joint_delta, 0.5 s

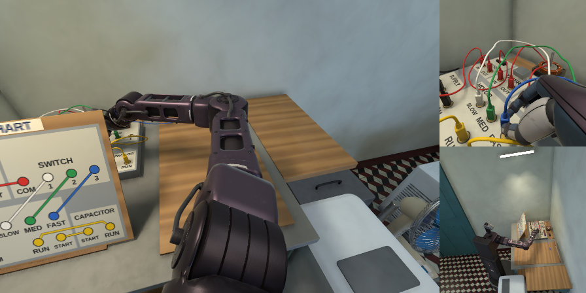R joints 22 83 -25 86 -91 35 -134, 524 -464 80, 38 50 -78, 80 -59 1, 1, tips 10 29 104, 15 48 105, 6 38 53, -9 36 47, -19 35 43. Torso joints 576. Base. Head -80 42. Camera 65 -85 484, 13 -73 -67, -98 -17 0

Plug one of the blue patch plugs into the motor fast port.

R490494496495500485494499t505515495i501485494m500500500r500499500l500500500 B500500500
